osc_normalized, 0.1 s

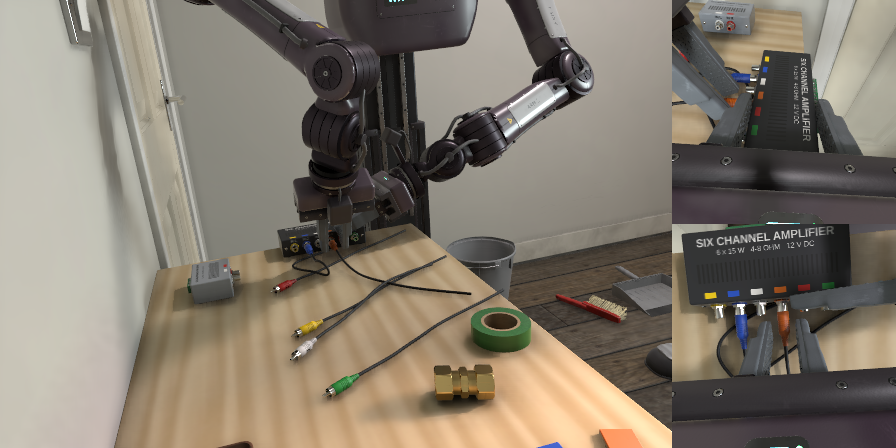R 392 -263 28, -43 0 -90, 1 100 0, 21. L 330 -241 36, 1 -93 -36, -100 0 -1, 60. Camera 1155 -406 317, -93 18 -32, 23 97 -11

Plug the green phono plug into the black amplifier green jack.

[0.053, -0.004, 0.059, -0.001, 0.002, 0.021, 0.61, -0.002, 0.000, 0.000, 0.000, 0.000, 0.000, 0.10]
